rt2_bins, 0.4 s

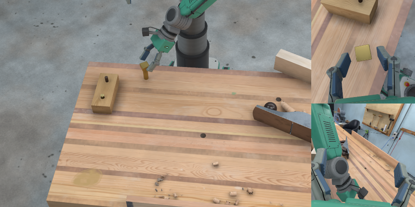R 411 -85 364, 57 82 -7, 82 -57 3, 116. L 474 -90 81, 37 -52 -77, -81 -59 0, 54. Camera 1765 320 1481, -61 -18 -77, -21 98 -7

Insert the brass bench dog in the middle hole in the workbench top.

0 128 128 128 128 128 128 0 130 126 125 128 128 128 136
